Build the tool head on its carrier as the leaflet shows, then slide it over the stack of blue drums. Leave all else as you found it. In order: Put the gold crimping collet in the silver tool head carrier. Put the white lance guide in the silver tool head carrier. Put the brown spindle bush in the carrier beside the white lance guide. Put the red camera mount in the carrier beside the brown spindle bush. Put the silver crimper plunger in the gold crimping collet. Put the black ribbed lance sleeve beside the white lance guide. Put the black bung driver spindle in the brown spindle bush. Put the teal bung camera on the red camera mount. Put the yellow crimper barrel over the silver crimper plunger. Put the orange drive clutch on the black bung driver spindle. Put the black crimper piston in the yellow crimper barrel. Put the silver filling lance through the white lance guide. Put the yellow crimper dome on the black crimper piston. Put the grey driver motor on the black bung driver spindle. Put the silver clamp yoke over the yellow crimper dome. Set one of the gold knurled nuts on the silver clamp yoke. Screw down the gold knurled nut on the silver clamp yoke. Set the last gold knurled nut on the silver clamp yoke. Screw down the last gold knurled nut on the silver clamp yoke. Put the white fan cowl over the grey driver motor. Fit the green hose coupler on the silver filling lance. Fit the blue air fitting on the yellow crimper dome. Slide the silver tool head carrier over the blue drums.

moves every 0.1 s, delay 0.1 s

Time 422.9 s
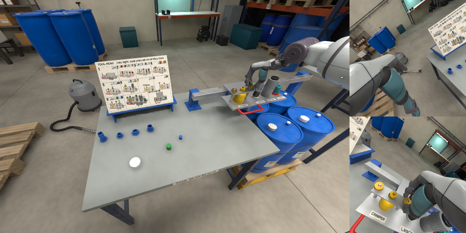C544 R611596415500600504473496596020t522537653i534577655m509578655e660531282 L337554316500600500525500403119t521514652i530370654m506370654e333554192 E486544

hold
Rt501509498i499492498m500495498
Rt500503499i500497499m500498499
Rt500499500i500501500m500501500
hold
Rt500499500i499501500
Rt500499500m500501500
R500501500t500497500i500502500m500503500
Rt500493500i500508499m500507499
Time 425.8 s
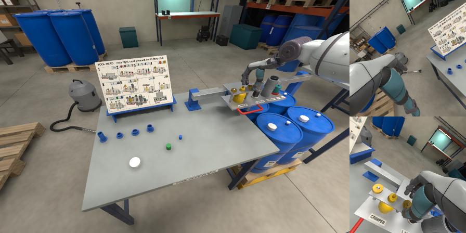C544 R607597418500600500473500596045t518523654i534588654m509588654e657530288 L337553316500600500525500403119t521514652i530370654m506370654e333554192 E486544

R488500522t504505500e485491521
R502500524t501506499
R514500521t499505499
R523501509t496503499
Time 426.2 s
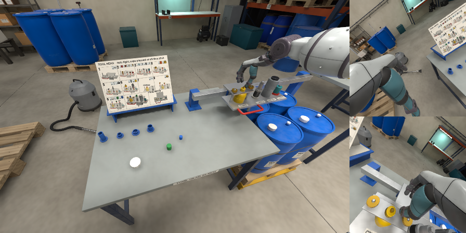C544 R605597426500600499473501596039t527528653i534588654m509588654e652527295 L337554316500600500525500403119t521514652i530370654m506370654e333554192 E486544

R526501495t494501500
R521502483t494497500
R510502476t494492501
R497502475t498489502
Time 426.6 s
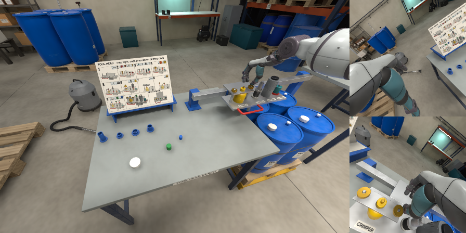C544 R613597423500600500473500596032t518535652i534588654m509588654e655529290 L337554316500600500524500403119t521514652i530370654m506370654e333554192 E486544

R486500479t501490502
R478500490t504493501e500497498
R476500501t505498501
R480500513t505501500
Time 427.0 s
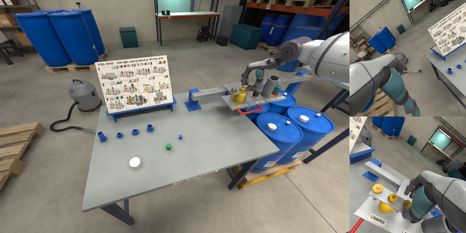C544 R607597418500600500473500596045t518522654i534588654m509588654e657529288 L337553316500600500525500403119t521514652i530370654m506370654e333554192 E486544

R488500522t504505500
R502501524t501507499
R514501521t499507499
R523501509t496505499
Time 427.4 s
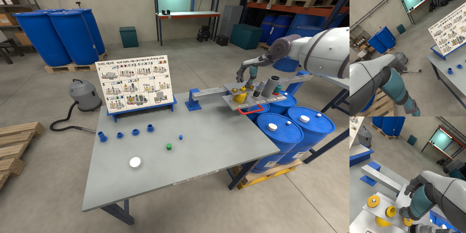C544 R605597426500600499473501596041t527527654i534588654m509588654e652527295 L337553316500600500525500403119t521514652i530370654m506370654e333554192 E486544

R527501496t494502500e507502490
R522501483t494498500e513501481
R511501475t494493501
R497502474t498490502
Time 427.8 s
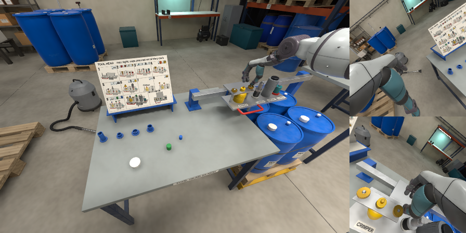C544 R613597423500600500473500596031t518536652i534588654m509588654e655528290 L337553316500600500524500403119t521514652i530370654m506370654e333554192 E486544

R486501480t501490502
R478500491t504493501
R476500502t505497501
R480500513t505502500
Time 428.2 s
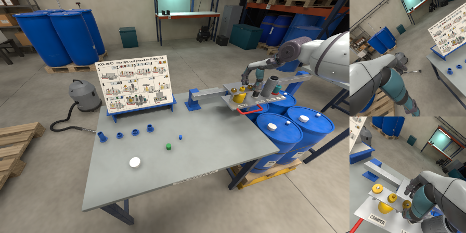C544 R607597419500600500473500596045t518522654i534588654m509588654e657529288 L337553316500600500525500403119t521514652i530370654m506370654e333554192 E486544

R488501521t504506500
R501501524t501508499
R513501522t499509499
R523501510t496508499e498498501
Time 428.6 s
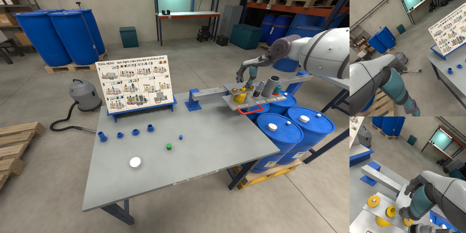C544 R605597428500600499473501596039t527528654i534588654m509588654e651528296 L337554316500600500525500403119t521514652i530370654m506370654e333554192 E486544

R527501495t494503499
R522500483t494499500
R511501475t495495500
R497501475t499491501
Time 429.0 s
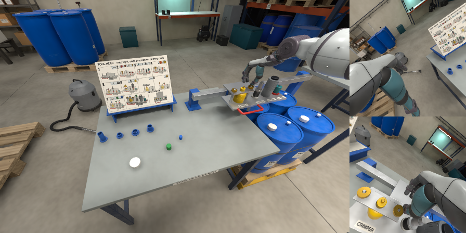C544 R613597423500600500473500596030t518537652i534588654m509588654e655529290 L337553316500600500524500403119t521514652i530370654m506370654e333554192 E486544

R486501479t502490502
R477500490t505492502
R475500501t507497501
R479501513t505501500
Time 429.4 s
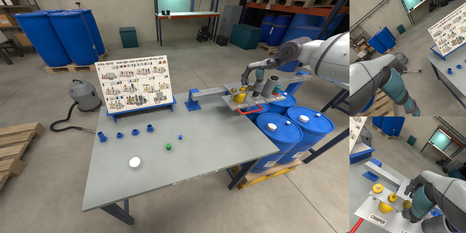C544 R607597418500600500473500596045t518523654i534588654m509588654e657530288 L337553316500600500525500403119t521514652i530370654m506370654e333554192 E486544

R488501522t503504500e485492521
R502501525t501505500
R514500523t500505500
R524500510t497504499
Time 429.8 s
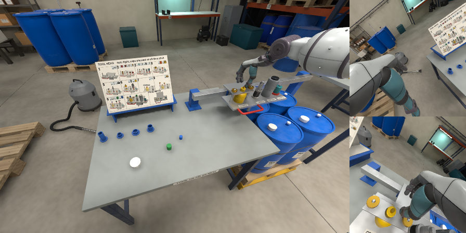C544 R604597427500600499473501596040t526527654i534588654m509588654e652527295 L337554316500600500525500403119t521514652i530370654m506370654e333554192 E486544

R528501495t496502499
R522501482
R511501474t496495501
R496500473t499493501
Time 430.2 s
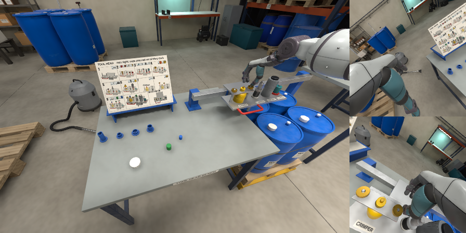C544 R613597424500600500473500596032t520535652i534588654m509588654e653529293 L337554316500600500524500403119t521514652i530370654m506370654e333554192 E486544

R486500477t501493501e509501484
R487500487t503495501e504498492
Rt504498501
R499501499t503500500
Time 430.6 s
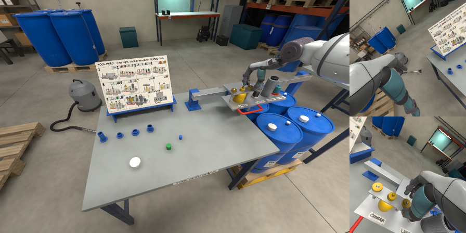C544 R610597417500600500473500596041t520526653i534588654m509588654e658530286 L337553316500600500525500403119t521514652i530370654m506370654e333554192 E486544

R500500500500500500500t501502500
Rt500503500
hold
R498500500
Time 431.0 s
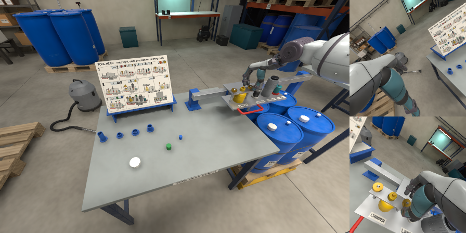C544 R610597417500600500473500596040t522527654i534588654m509588654e658530286 L337553316500600500525500403119t521514652i530370654m506370654e333554192 E486544

R490499504t499502499
R482498508
R482499515t500504499
R488499522t501507499
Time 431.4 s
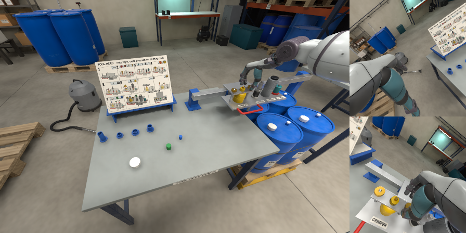C544 R605597419500600500473500596044t521523654i534588654m509588654e656529289 L337553316500600500525500403119t521514652i530370654m506370654e333554192 E486544

R500500526t499510499
R513501523t497509499
R524502510
R526500496t499499500e507501489
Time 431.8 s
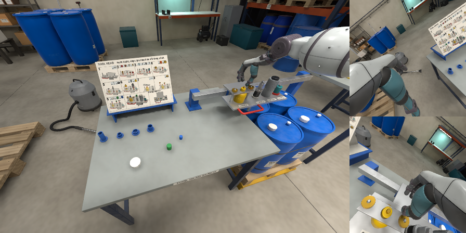C544 R607597428500600499473501596035t522532653i534588654m509588654e651528296 L337554316500600500525500403119t521514652i530370654m506370654e333554192 E486544

R519499484t500496500e512501482
R508500477
R496502476t501491501
R485500481t503491502
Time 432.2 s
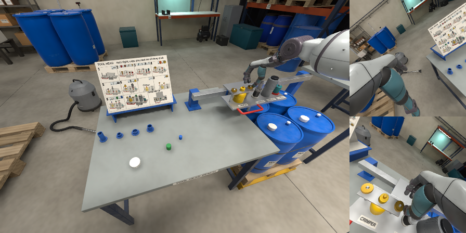C544 R613597422500600500473500596034t518533652i534588654m509588654e655529290 L337553316500600500524500403119t521514652i530370654m506370654e333554192 E486544

R477500491t505494502
R476501502t506499501
R480501513t504502500
R488501521t502505500
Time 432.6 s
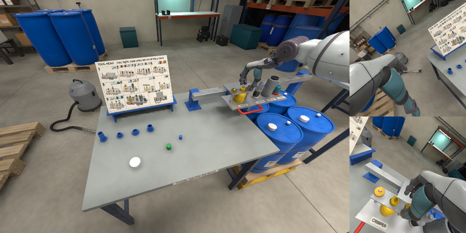C544 R604597420500600500473500596045t523523654i534588654m509588654e655529291 L337553316500600500525500403119t521514652i530370654m506370654e333554192 E486544

R502500524t500506499e486493519
R514501521t499505499
R523500509t496504499
R526501496t495501500
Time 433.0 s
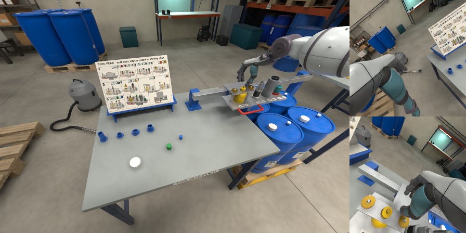C544 R607597428500600500473500596037t526530653i534588654m509588654e651527296 L337553316500600500525500403119t521514652i530370654m506370654e333554192 E486544

R521501484t495498500
R511502476t495494501
R497502475t498490502
R487501478t501489502
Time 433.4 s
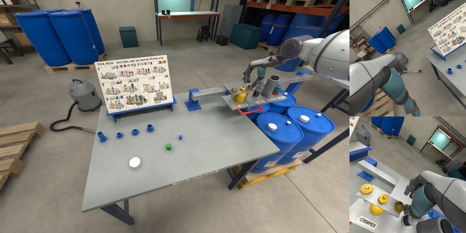C544 R613597421500600500473500596035t516532652i534588654m509588654e656530288 L337553316500600500524500403119t521514652i530370654m506370654e333554192 E486544

R487500488t504492501
R494500496t506497500
R499500500
Rt503501500
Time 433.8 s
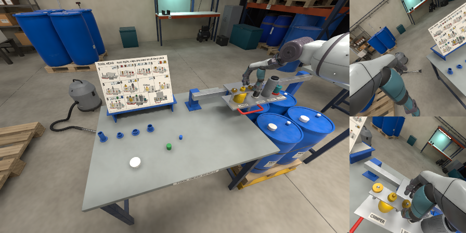C544 R610597418500600500473500596043t521524653i534588654m509588654e658530287 L337553316500600500525500403119t521514652i530370654m506370654e333554192 E486544

Rt501504500
Rt500505500
R498500500t499505500
R489500502e496495505
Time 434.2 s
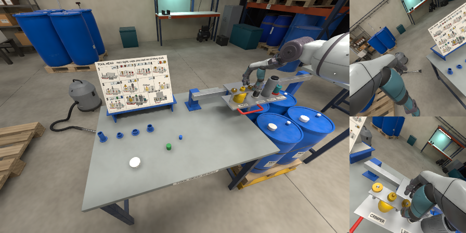C544 R610597418500600500473500596041t522526654i534588654m509588654e658530287 L337553316500600500525500403119t521514652i530370654m506370654e333554192 E486544

R480500506t499504499
R481500515t500505499
R488501522t500508499
R501500526t499509499
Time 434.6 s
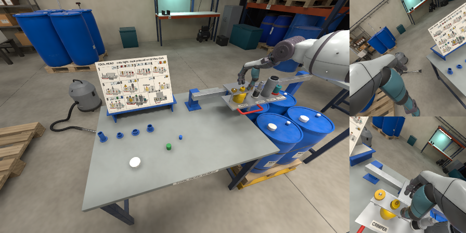C544 R603597423500600500473500596041t523527654i534588654m509588654e654528293 L337553316500600500525500403119t521514652i530370654m506370654e333554192 E486544

R514501524t498507499
R524501510t498502499
R527500495t500497500e507502490
R520499482e513501481
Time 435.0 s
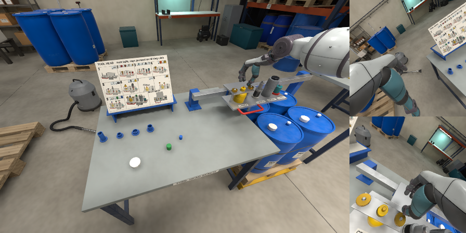C544 R610597428500600499473500596034t521533653i534588654m509588654e651528296 L337554316500600500524500403119t521514652i530370654m506370654e333554191 E486544

R508499476t500495501
R495500475t501495501
R484500480t503494501
R476500491
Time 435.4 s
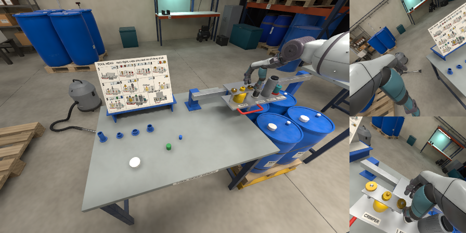C544 R611597418500600501473499596040t519527653i534588654m509588654e657530287 L337553316500600500524500403119t521514652i530370654m506370654e333554192 E486544

R474500503t505499500
R479501515t503502500
R488501523
R502501525t500504500e486494519
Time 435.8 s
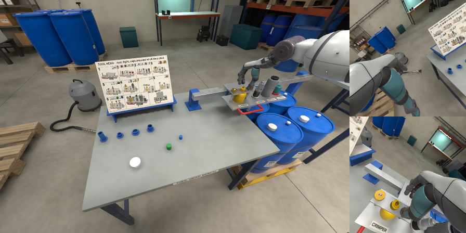C544 R603597423500600500473500596041t524526654i534588654m509588654e654528293 L337553316500600500525500403119t521514652i530370654m506370654e333554192 E486544

R514500522t499503500e489495515
R524500510t497502500
R527501495t497501500
R521500482t497498500
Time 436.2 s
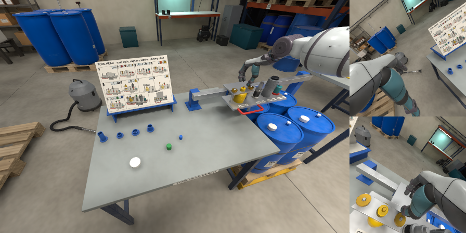C544 R610597428500600500473500596035t524532653i534588654m509588654e651527296 L337554316500600500525500403119t521514652i530370654m506370654e333554192 E486544

R510500475
R496500474t500492501
R485500478t502492501
R476499490
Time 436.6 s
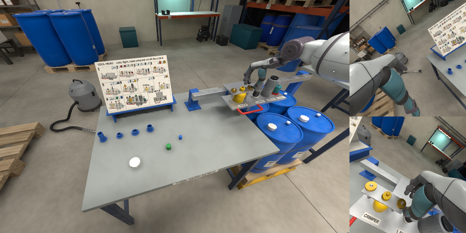C544 R612597419500600500473500596039t518528653i534588654m509588654e656530288 L337553316500600500524500403119t521514652i530370654m506370654e333554192 E486544

R474500503t503499500
R479501515t502501500e487492519
R489501522t502503500e485491522
R503500525t500504500e486493519
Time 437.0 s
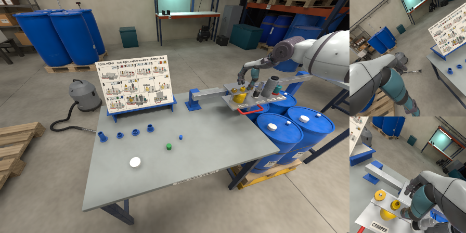C544 R603597422500600500473500596043t523524654i534588654m509588654e655529291 L337554316500600500525500403119t521514652i530370654m506370654e333554192 E486544

R515500522t499504500
R525500510t497503500
R528501495t496501500
R521501482t497499500
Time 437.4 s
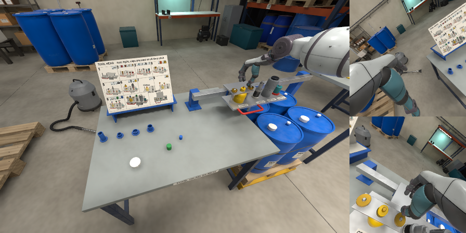C544 R610597428500600500473500596035t523532653i534588654m509588654e651528296 L337554316500600500525500403119t521514652i530370654m506370654e333554192 E486544

R510500475t498495500
R496499474t501494500
R484499479t502495500
R476500491t503497500
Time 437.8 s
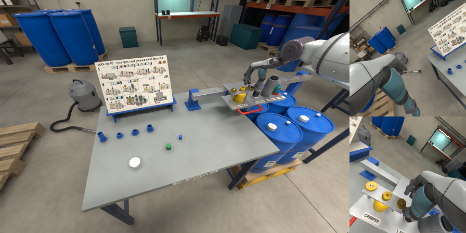C544 R612597419500600500473500596039t518528653i534588654m509588654e656530288 L337553316500600500524500403119t521514652i530370654m506370654e333554192 E486544

R475501503t503500500
R480501515t503502500e487491518
R489501523t502504500
R502499526t500505500
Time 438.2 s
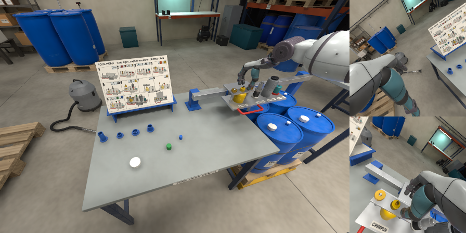C544 R603597422500600500473500596042t523525653i534588654m509588654e655529291 L337554316500600500525500403119t521514652i530370654m506370654e333554192 E486544

R514500522
R524500509t497502500
R527500495
R521500482t498498500
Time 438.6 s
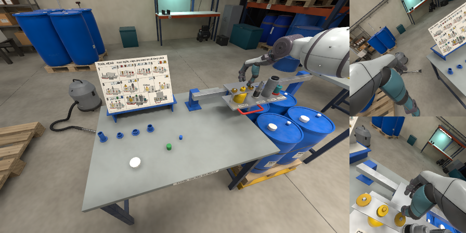C544 R610597428500600500473500596035t523532653i534588654m509588654e651528296 L337554316500600500524500403119t521514652i530370654m506370654e333554191 E486544

R510501475t498495501
R496501474t500493501
R484500479t502494501e507500487
R476499491e500496499
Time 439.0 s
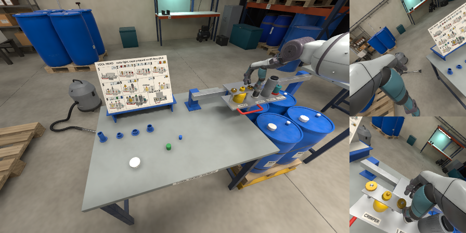C544 R611598418500600500473500596041t519527653i534588654m509588654e657531287 L337553316500600500524500403119t521514652i530370654m506370654e333554192 E486544

R475499503t503500500e493494511
R480500515t503502500
R488500523t502504500
R502501525t500505499
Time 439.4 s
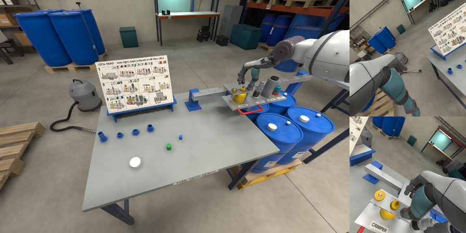C544 R603597423500600500473500596042t524525654i534588654m509588654e653528293 L337554316500600500525500403119t521514652i530370654m506370654e333554192 E486544

R514501522t499504499
R524500510t497503499
R527500495t497501500
R521500482t498499500
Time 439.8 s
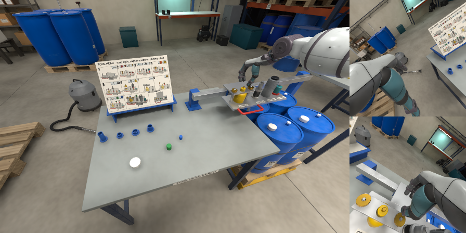C544 R610597428500600500473500596036t523532653i534588654m509588654e651528296 L337554316500600500524500403119t521514652i530370654m506370654e333554191 E486544

R510500475t498496501e515503477
R496500474t500494501e512502480
R486500479t502494501e509502485
R487501488e504501493
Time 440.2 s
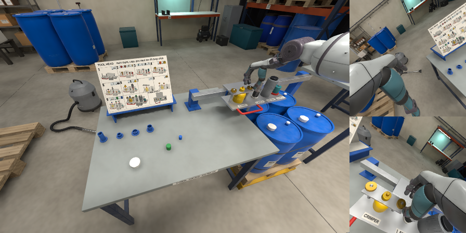C544 R612598419500600500473500596039t518528653i534588654m509588654e656530288 L337554317500600500525500403119t521514652i530370654m506370654e333554192 E486544

R493499496t503499501
R499500500t501501500
Rt500502500
hold
